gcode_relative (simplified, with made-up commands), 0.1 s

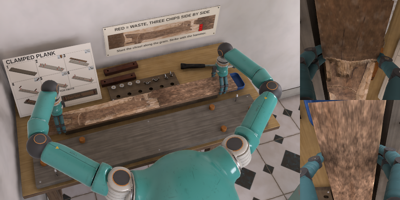R 589 -414 37, 0 -1 -100, -100 1 0, 100, tips 0 -59 146, 12 58 147, -12 59 147. L 592 407 36, -1 1 -100, 100 -1 -1, 100, tips 0 61 146, 12 -57 147, -12 -57 147. Base. Camera -474 304 1376, 61 -20 -77, -30 -95 0

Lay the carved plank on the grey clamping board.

T1 G91 G1 X-1.1 Y0.2 Z12.1 A0.0 B0.0 C0.0 S86.0
T2 G91 G1 X-0.6 Y0.4 Z12.0 A0.0 B0.0 C0.0 S85.6
